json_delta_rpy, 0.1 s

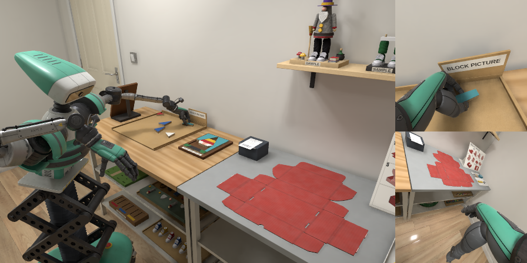R 404 -290 226, 0 0 -100, 100 0 0, 96, tips 15 -12 123, 21 106 124, 4 106 125, -13 107 122, -28 104 102. L 524 691 26, 36 -16 -92, -40 -92 0, 10, tips 15 -28 125, 15 -63 126, 6 -44 74, -10 -41 66, -21 -39 60. Base. Camera 752 -1092 725, -8 92 -39, 100 8 -3

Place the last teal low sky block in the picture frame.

{"left": {"grip": 0.00, "thumb": {"thumb_x": 0.5, "thumb_y": -2.8, "thumb_z": -0.6}, "index": {"index_x": 0.5, "index_y": 2.0, "index_z": -0.6}, "middle": {"middle_x": 0.0, "middle_y": 0.0, "middle_z": -1.0}, "ring": {"ring_x": 0.0, "ring_y": 0.0, "ring_z": -1.0}, "little": {"little_x": 0.5, "little_y": 0.0, "little_z": -1.1}}}
